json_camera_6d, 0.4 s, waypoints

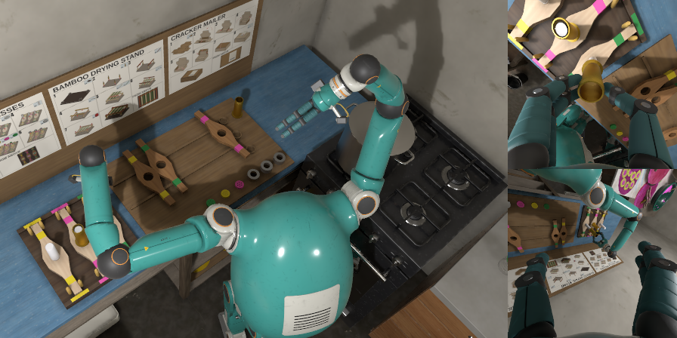R 97 -123 1255, -74 50 45, -31 34 -89, 126, tips 0 -75 146, 12 74 147, -12 74 147. L -483 97 1519, -14 55 82, 1 -83 56, 27, tips 0 22 145, 12 -23 147, -12 -21 146. Base. Camera 1600, 13 -54 -83
{"right": {"position": [0.097, -0.123, 1.255], "rotation": [0.601, 0.794, 0.095, -0.312, 0.342, -0.887], "gripper": 0.126, "thumb": [0.000, -0.075, 0.146], "index": [0.012, 0.074, 0.147], "middle": [-0.012, 0.074, 0.147]}, "left": {"position": [-0.483, 0.097, 1.519], "rotation": [-0.990, -0.088, -0.105, 0.014, -0.829, 0.560], "gripper": 0.027, "thumb": [0.000, 0.022, 0.145], "index": [0.012, -0.023, 0.147], "middle": [-0.012, -0.021, 0.146]}, "base": [0.000, 0.000, 0.000]}

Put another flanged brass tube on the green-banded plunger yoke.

{"right": {"position": [0.097, -0.124, 1.255], "rotation": [0.601, 0.794, 0.095, -0.312, 0.342, -0.887], "gripper": 0.126, "thumb": [0.000, -0.075, 0.146], "index": [0.012, 0.074, 0.147], "middle": [-0.012, 0.074, 0.147]}, "left": {"position": [-0.489, 0.121, 1.558], "rotation": [-0.990, -0.090, -0.107, 0.014, -0.827, 0.562], "gripper": 0.012, "thumb": [0.000, 0.005, 0.138], "index": [0.012, -0.010, 0.142], "middle": [-0.012, -0.005, 0.141]}, "base": [0.000, 0.000, 0.000]}
